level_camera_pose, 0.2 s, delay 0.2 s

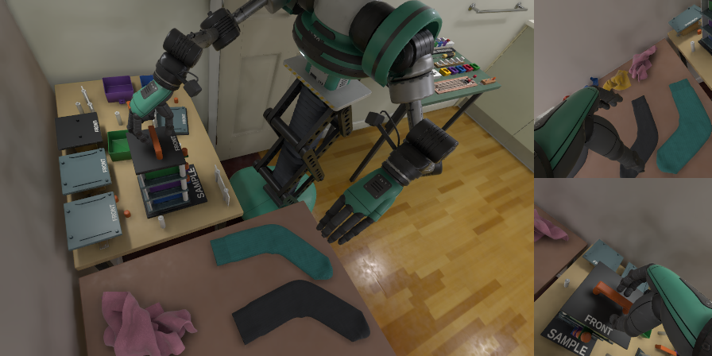R -183 541 494, 9 100 -2, -87 8 -48, 39, tips 15 20 125, 24 74 125, 7 74 125, -10 40 66, -21 39 60. L 252 491 281, 0 100 0, 80 0 61, 96, tips 15 12 123, 21 -106 124, 4 -106 126, -13 -107 122, -28 -104 102. Base. Camera 1599, 15 80 58, 98 -18 0
R454635374509600498413508452039t500500500i500500500m500500500r500500500l500500500 L563623320500600500580500561096t500500500i500500500m500500500r500500500l500500500 B500500500

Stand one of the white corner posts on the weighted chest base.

R457631392503600498421502439044t500497500i500502500m500503500
